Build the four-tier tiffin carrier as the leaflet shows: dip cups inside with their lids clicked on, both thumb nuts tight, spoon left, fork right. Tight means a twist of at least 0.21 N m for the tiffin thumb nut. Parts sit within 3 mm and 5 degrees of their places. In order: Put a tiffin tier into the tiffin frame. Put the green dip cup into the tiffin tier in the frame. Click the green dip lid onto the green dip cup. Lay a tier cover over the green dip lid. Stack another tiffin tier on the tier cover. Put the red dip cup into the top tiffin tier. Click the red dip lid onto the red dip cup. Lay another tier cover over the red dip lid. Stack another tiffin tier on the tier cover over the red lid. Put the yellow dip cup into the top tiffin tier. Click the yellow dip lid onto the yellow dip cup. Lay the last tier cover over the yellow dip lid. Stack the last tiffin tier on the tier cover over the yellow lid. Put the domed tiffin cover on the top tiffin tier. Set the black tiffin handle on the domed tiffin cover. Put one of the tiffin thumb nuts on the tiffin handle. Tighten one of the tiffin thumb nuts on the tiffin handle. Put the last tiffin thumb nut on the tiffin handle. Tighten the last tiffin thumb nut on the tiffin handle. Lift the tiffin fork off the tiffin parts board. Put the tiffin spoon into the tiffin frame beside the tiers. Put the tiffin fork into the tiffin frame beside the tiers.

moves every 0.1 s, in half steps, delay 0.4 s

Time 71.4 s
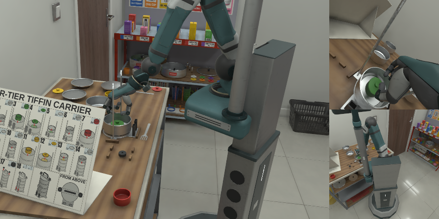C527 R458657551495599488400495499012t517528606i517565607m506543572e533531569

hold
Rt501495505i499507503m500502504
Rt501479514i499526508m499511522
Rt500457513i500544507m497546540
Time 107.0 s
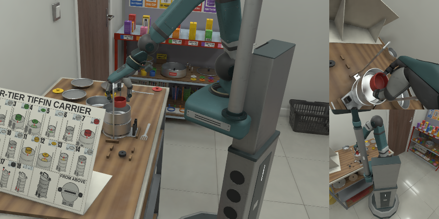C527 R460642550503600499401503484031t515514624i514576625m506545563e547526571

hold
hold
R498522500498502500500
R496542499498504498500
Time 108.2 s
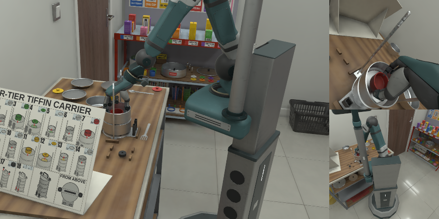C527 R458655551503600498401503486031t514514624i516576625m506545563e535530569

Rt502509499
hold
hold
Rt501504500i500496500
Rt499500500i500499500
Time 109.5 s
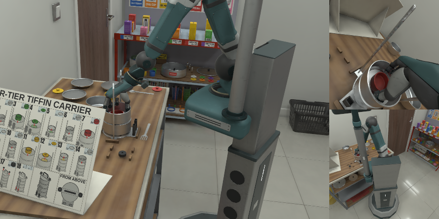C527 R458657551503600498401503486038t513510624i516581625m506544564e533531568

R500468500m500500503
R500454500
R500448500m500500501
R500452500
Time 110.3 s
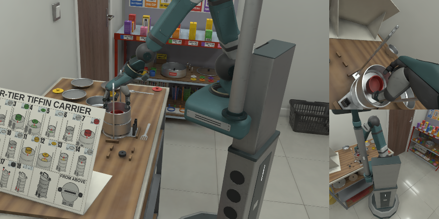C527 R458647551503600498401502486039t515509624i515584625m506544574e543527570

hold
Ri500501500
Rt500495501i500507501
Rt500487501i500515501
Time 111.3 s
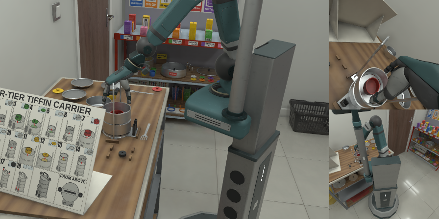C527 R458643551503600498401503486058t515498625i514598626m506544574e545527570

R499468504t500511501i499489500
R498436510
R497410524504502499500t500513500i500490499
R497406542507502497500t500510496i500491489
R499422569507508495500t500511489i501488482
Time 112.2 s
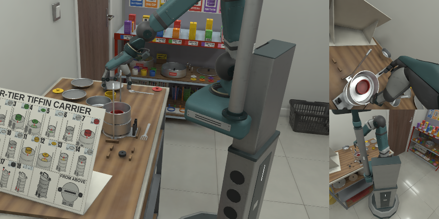C527 R457625557504600501401504488044t515505623i515584620m506544574e559524573

R533536613502528502500t500504498i500497499m500500498
R538546610502532502500t500502500i500497500m500499500
R540550607501532504500t500503500m500500501
R543554605501532504500m500500501
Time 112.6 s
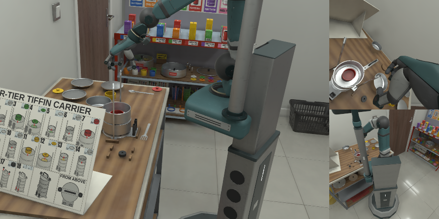C527 R461621578505600504400505502024t516519607i517572608m506544574e564524574

R546556602501532504500t500501500
R546558602501534504500t500503499i500497499m500500498
R548560600501534504500t500500499i500499500m500501500
R548562598501534504500t500502499i500497499m500500499
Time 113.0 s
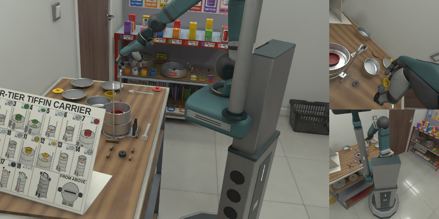C527 R467629596504600502402503520020t516522607i517570607m506543574e563524575

R548562598501534504500t501501500i500502500m500500501
R548562598501534504500
R548562598501532504500i500502501
R549562596502532502500
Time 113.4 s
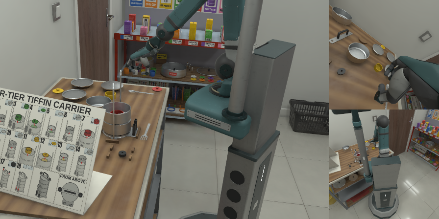C527 R476642617501600501411500545017t516524606i517568607m506544574e555525580

R548560598502530502500
R546558600500528500500
R544554599500526498500
R538546588498520498500
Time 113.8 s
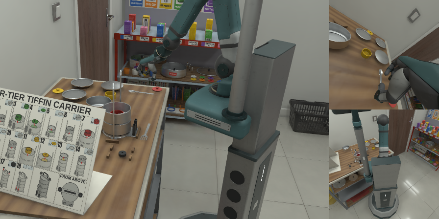C527 R484653633498600501422498562016t517525606i517569607m506543574e547527588

R530534570499514496500
R519520543
hold
hold
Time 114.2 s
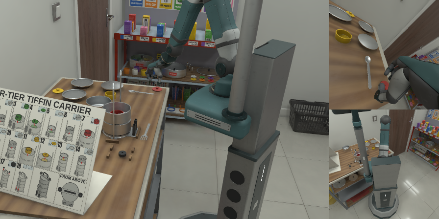C527 R491664653498600500435499576016t517525606i517569608m506543574e540533603

hold
hold
hold
hold
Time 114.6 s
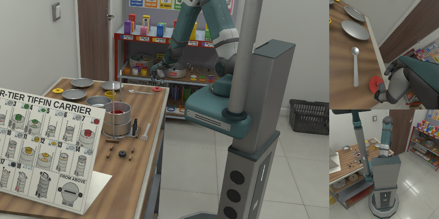C527 R495669662500600500440500580016t517525606i517569608m506543574e539537610

R502518500
R502536500502502502500
R502538502
R502528500
R502514500
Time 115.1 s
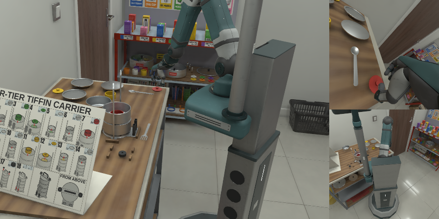C527 R495669662500600500440500580016t517525606i517569608m506543574e538538611

hold
R500502500
Rt500505500i500495500
hold
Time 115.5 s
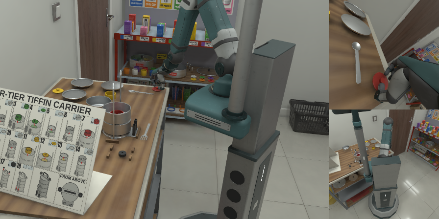C527 R496676662499600500441499581016t517525606i517569608m506543574e535541615

hold
Rt500498500i501496500
Ri501496500
Ri501496500
Ri500496501
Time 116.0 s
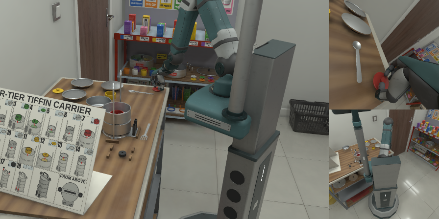C527 R496676662499600501441499581011t517528606i518565607m506543574e535542616

Ri500496501
Ri500496500
Ri500495500
Ri500495500
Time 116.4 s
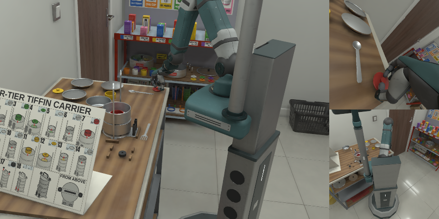C527 R496676662499600501441499581010t517526606i519560607m506543574e535542616

hold
hold
Rt500502499i500500499m500500499
Rt500504499i500498499m500500497
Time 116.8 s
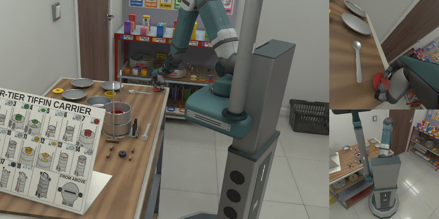C527 R496676662499600501441499581009t517526606i519556607m506543574e535542616

hold
Rm500500497
Rm500500497
Rm500500497
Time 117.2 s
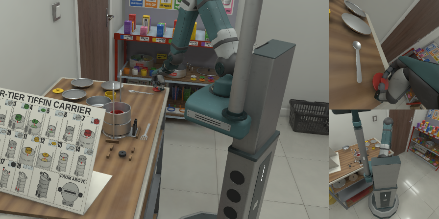C527 R496676662499600501441499581007t517527606i519554607m506543573e535542616

R500500500m500500497
R500494500
R500486500i501497498m500500497
R500470500
R498452498
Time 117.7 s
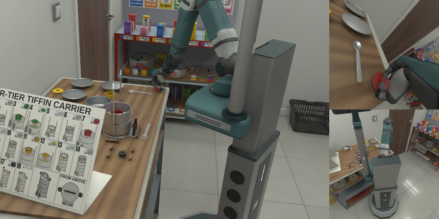C527 R496676662499600501441499581006t517528606i519555608m506544569e535541616

R494426490500496500500m500501498
R486408479500492498500
R474406460500486498500
R461418443500482500500
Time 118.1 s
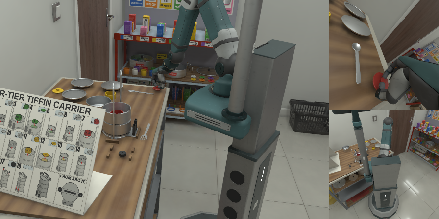C527 R496673662499600500441499581005t517529606i519555608m506544566e537539613

R450436428500476500500
R442452418500472498500
R435464410500468498500
R431472410500468498500
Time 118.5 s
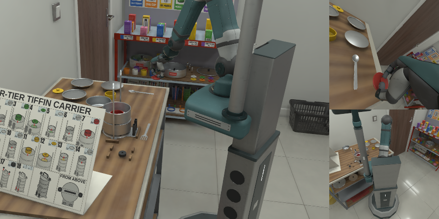C527 R492654656500600501435499576006t517529606i519555607m506545564e547529595

R428476407502466498500
R426478406502466498500t500502499i500496498
R426478404502466498500
R426478404502466498500
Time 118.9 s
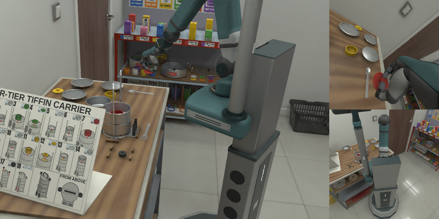C527 R483645643501600502423499564006t517529606i519555607m506545564e551526587

R426476404502466498500t500502499i500497499
R426476404502468498500
R428474405502470500500
R431472403502470500500
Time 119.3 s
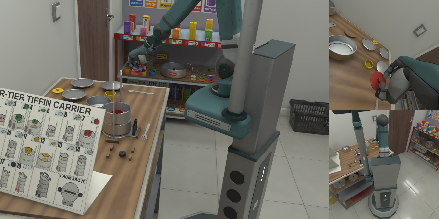C527 R468639623501600505409499541004t517529606i519553607m506545564e550526582

R435472400502470498500
R440472399502470498500
R447474395500472500500
R456478390500474500500
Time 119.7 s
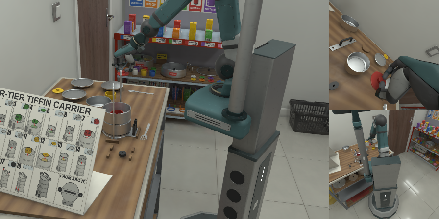C527 R454634605501600507402499520004t518530606i519554607m506545564e548526579

R475494386498476500500
R493510388496480501500
R518532396494486501500
R538550410491492502500
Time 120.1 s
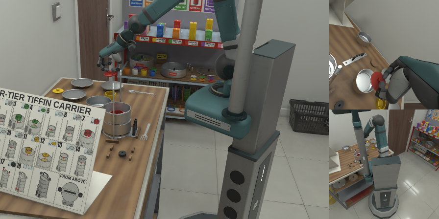C527 R444629588500600509400500502004t518530606i519554607m506545564e545527577

R546556428491496502500
R544552446492498500500
R539548459494498501500
R535544469494500501500
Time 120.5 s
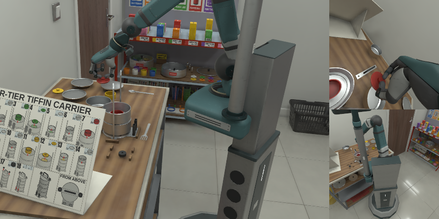C527 R442630567499600507401500487004t518530606i519554607m506545564e543527573

R532542474494500501500t500500499i500498499m500500502
R531538478494500499500
R519524486m500499503
R508508493
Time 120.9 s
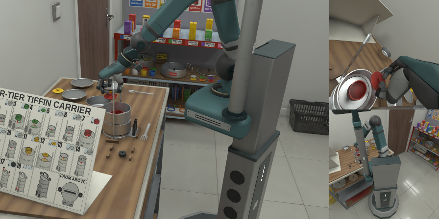C527 R451641556498600502401499485004t518530606i519554607m506545564e542527571

hold
hold
hold
hold
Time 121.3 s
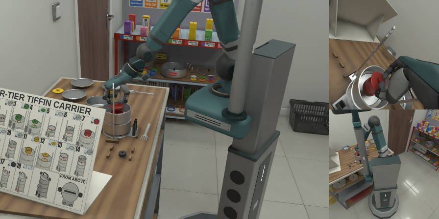C527 R457648552498600499401498485004t518529606i519553607m507544566e540528570

hold
R500502502503496505500
R502506502504492511500
R501508504505492513500
R501508504505492513500
R501512504506492511500
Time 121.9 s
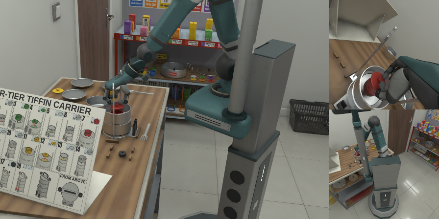C527 R457648552499600498401498485004t518529606i519553607m507543567e540528570

R502516502504494511500
R502522502
R500524500
R500522500
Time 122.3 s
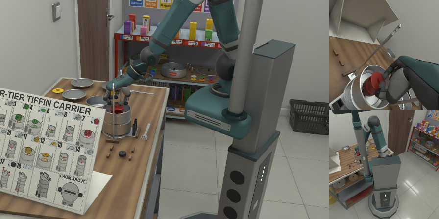C527 R456650552489599502403490479004t518529606i519553607m507543567e539528570

R500518500
R500516500
R502518500
R502514500
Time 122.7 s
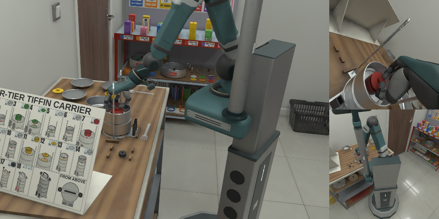C527 R456654553485599503404486477004t518529606i519553607m507543567e534530569

Rt500501501i500497499
R500504502
R500496502i501496499m500501499
R500490502m500501498
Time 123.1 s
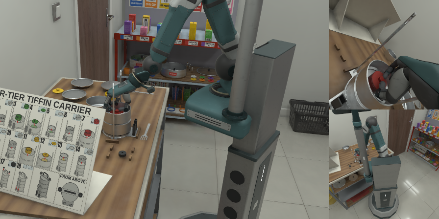C527 R456656553485599503404486477004t517530605i519554607m507543567e533531568

R500486502t500501500i501496499
R500488502i500497499
Ri500499500m500500501
Rt500502500i500499501m500499502
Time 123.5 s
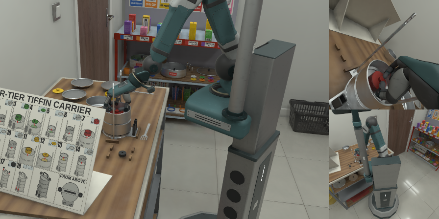C527 R456656553485599503404486477004t517530606i519553607m507544567e534530569

Rt500504501i500501502m500499509
Rt500505501
Rt500505500
Rt500505500
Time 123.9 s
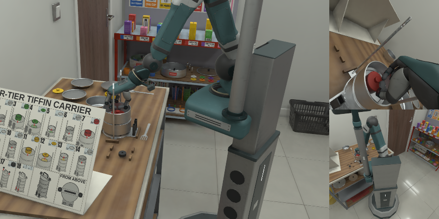C527 R456654553485599503404486477001t517531606i520550606m507544566e535530569

Rt500505500
Rt500505500
Rt500502500i499502500
R500494500t500489500i498514499
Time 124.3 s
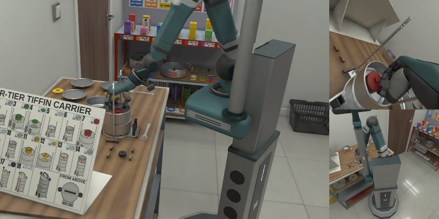C527 R456654553485599503404486477000t518535607i520551608m507543574e535530569

R502484498498500498500t500488501
R503484497497502493500
R504492493498502489500t500496499
R504500493497504487500
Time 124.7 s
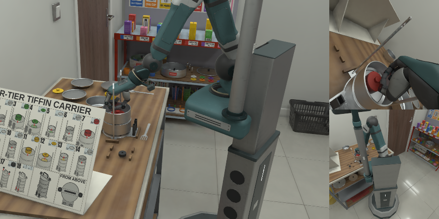C527 R456654553485599503404486477000t517540607i519552609m507543574e535530569

R504500491497504487500
R506500491496504489500
R506500491498504489500
R503502495498502491500
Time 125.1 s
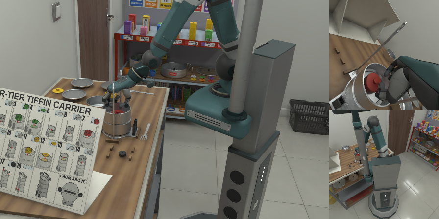C527 R457652552489599502403490478011t517528608i518565608m507543574e538529569

hold
hold
R500500500500500500500
hold
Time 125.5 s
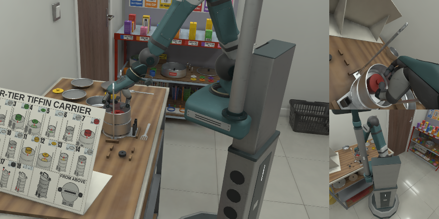C527 R459652550499600500402499481011t518528606i518566608m507543574e538529569

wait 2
R502510500
R502520500
R502524500
R500518500
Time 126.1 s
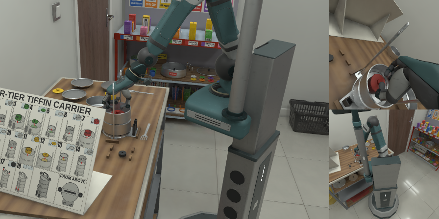C527 R459652550500600500402500481011t518528606i518566608m507543574e538529569

R500510500
hold
hold
Rt500505500i500496500
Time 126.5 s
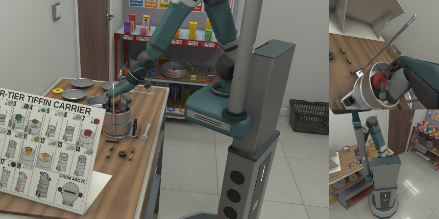C527 R459656550500600500402500481011t518528606i518566608m507543574e535530568

hold
hold
Rt500498500i500496501
Ri500496501
Ri500496500
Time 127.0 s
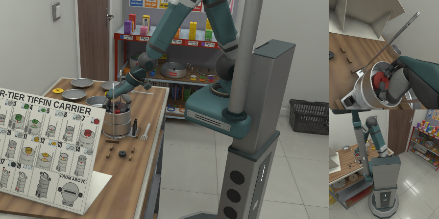C527 R459656550500600500402500481009t517530606i518564607m507543574e534530568

R502502500i501495500
Ri501495500
hold
Rt500502499i500500499
Rt500504498i500498498m500500497
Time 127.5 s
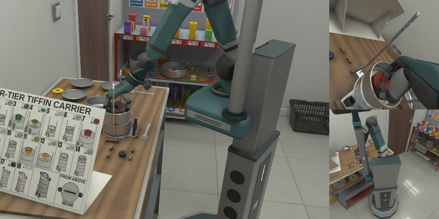C527 R459656550500600500402500481007t517529606i518559608m507543574e534530568

hold
Rt500504499m500500497
Rm500500497
Rt500502499m500500497
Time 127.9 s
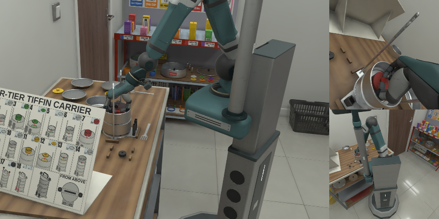C527 R459656550500600500402500481005t517530606i519557607m507544574e534530568

hold
Rm500500497
hold
R500506500m500500497
R500510500
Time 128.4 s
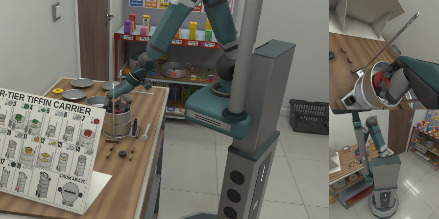C527 R459656550500600500402500481004t518532606i518558607m507544569e534530568

R500514500
R500516500m500501499
hold
hold
R500508502
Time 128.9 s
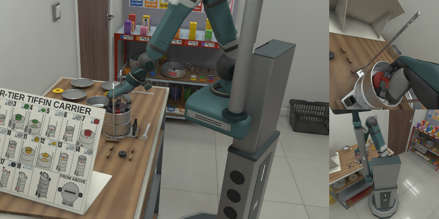C527 R459657550499600500402499481004t518532606i519558607m507544565e534530568

R500502502
R500496502
R500490502
R500490500
hold
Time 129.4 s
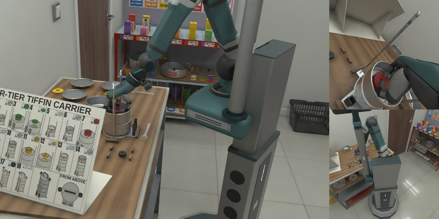C527 R459657550499600500402499482004t517532605i519558607m507545565e534530568

hold
hold
hold
hold
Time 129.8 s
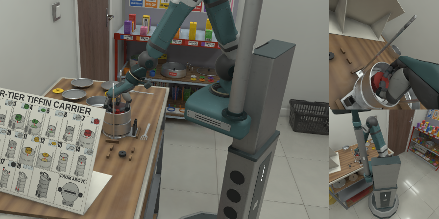C527 R459655550500600500402500481004t518532606i518558608m507545565e535530568

hold
R496500507500502500500
R491500514500504500500
hold
R497500505
hold
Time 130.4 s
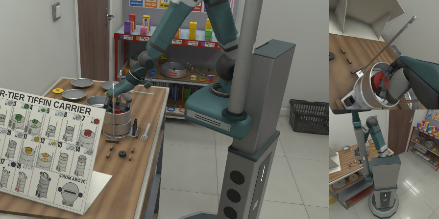C527 R459655550500600500402500482004t518532606i518558608m507545565e535530568

hold
R500504500
R500508500
R500508500t500501500i500499500
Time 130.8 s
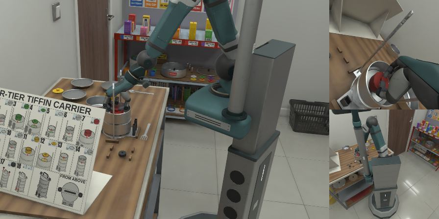C527 R458655552500600500401500483004t518532606i518558608m507545565e535530569

Rt500499500i500501500
Rt500496501i500503500
Rt499494501i499505500
hold
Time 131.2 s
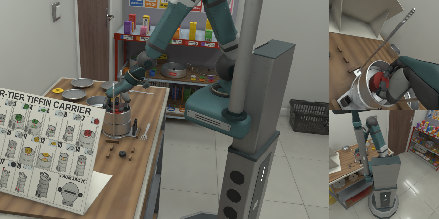C527 R458656552500600500401500483004t518532606i518558608m507545565e534530569

Rt499497499i499504500
Rt500498499
R500498500
R502488500t501502500
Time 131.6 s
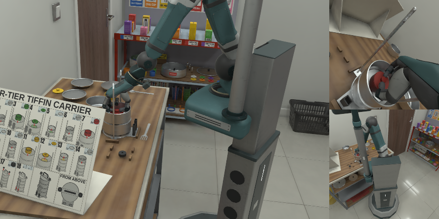C527 R458656552500600500401500483010t517528607i518561607m507545565e534530569

R504476501i500502500m500500502
R504462501m500499505
R500452500m500500506
R500452500m500500506
R500458500m499500505
